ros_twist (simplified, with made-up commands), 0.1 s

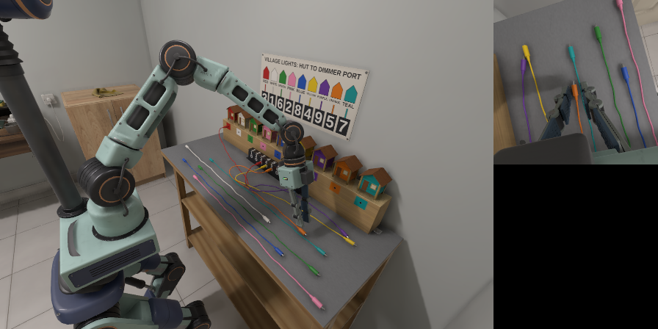R 509 -275 69, 1 -36 -93, -100 -6 1, 21. Base. Camera 51 -600 598, 49 69 -53, 82 -57 2

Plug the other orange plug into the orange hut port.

twist: {linear: {x: 0.023, y: -0.039, z: -0.030}, angular: {x: -0.01, y: -0.01, z: -0.08}}
gripper: {position: 0.021}
cmd_vel: {linear: {x: 0.000, y: 0.000}, angular: {z: 0.00}}
